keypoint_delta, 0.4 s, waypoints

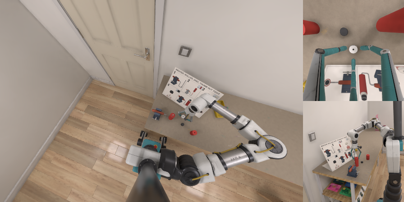R 291 902 210, 0 100 0, -39 0 92, 50, tips 0 -32 200, 28 16 200, -27 15 199. Base. Camera 944, -1 93 36, 100 1 0

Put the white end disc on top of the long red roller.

R501531500505499506497500492t500500500i500500500m500500500 B500500500
